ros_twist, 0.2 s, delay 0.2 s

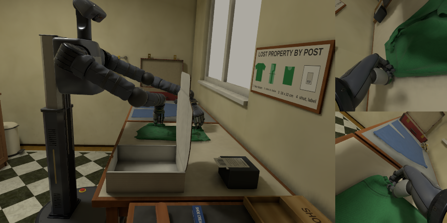R 426 210 17, -1 4 -100, -7 100 4, 0, tips 17 45 122, 21 60 125, 4 58 124, -12 55 122, -28 56 109. L 692 174 28, 19 3 -98, -29 96 -3, 0, tips 14 -51 120, 22 -59 127, 3 -55 125, -12 -49 122, -27 -52 110. Base. Camera 495 -1186 442, 0 97 -23, 100 1 5

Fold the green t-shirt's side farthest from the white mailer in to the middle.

right_twist: {linear: {x: 0.002, y: -0.028, z: 0.045}, angular: {x: 0.05, y: 0.01, z: 0.00}}
right_gripper: {position: 0.000}
right_thumb: {thumb_x: 0.000, thumb_y: 0.000, thumb_z: 0.000}
right_index: {index_x: 0.000, index_y: 0.000, index_z: 0.000}
right_middle: {middle_x: 0.000, middle_y: 0.000, middle_z: 0.000}
right_ring: {ring_x: 0.000, ring_y: 0.000, ring_z: 0.000}
right_little: {little_x: 0.000, little_y: 0.000, little_z: 0.000}
left_twist: {linear: {x: -0.002, y: -0.012, z: 0.022}, angular: {x: 0.05, y: -0.03, z: 0.02}}
left_gripper: {position: 0.000}
left_thumb: {thumb_x: 0.000, thumb_y: 0.000, thumb_z: 0.000}
left_index: {index_x: 0.000, index_y: 0.000, index_z: 0.000}
left_middle: {middle_x: 0.000, middle_y: 0.000, middle_z: 0.000}
left_ring: {ring_x: 0.000, ring_y: 0.000, ring_z: 0.000}
left_little: {little_x: 0.000, little_y: 0.000, little_z: 0.000}
cmd_vel: {linear: {x: 0.000, y: 0.000}, angular: {z: 0.00}}
